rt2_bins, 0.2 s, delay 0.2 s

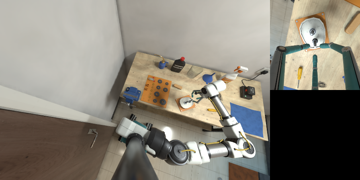R 536 -353 141, 0 0 -100, 100 2 0, 35, tips 0 -24 200, 21 12 199, -21 12 200. Base. Camera 26 15 1096, 32 17 -93, 46 -89 -1

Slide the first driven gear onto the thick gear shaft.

0 111 160 128 128 128 139 145 128 119 128 136 133 128 120 132 128 128 128 128
